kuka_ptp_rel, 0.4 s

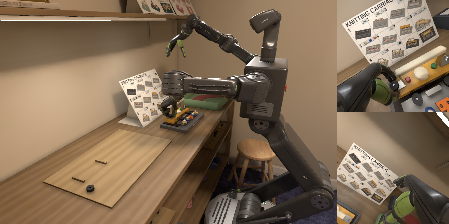R joints 114 35 -77 82 -101 93 -135, 563 -178 384, 0 0 -100, 100 0 0, 96, tips 15 -12 123, 21 106 124, 4 106 125, -13 107 122, -28 104 102. L joints 98 34 -111 113 51 -58 97, 491 52 78, -2 -21 -98, -100 4 1, 30, tips 16 -24 125, 24 -69 125, 6 -69 125, -10 -39 63, -22 -39 58. Torso joints 368. Base. Camera -41 1133 574, 42 -83 -37, -89 -45 -1

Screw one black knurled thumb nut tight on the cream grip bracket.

R: PTP_REL {A1 0.03, A2 -0.10, A3 -0.02, A4 0.02, A5 -0.02, A6 0.04, A7 0.09}
L: PTP_REL {A1 -1.95, A2 -9.49, A3 2.77, A4 -2.23, A5 1.93, A6 -23.44, A7 27.66}
L: GRIP(30.1)
L: SET_thumb({thumb_x -0.9, thumb_y -0.5, thumb_z 0.0})
L: SET_ring({ring_x 0.1, ring_y -0.9, ring_z 1.4})
L: SET_little({little_x 0.4, little_y -0.1, little_z 1.2})
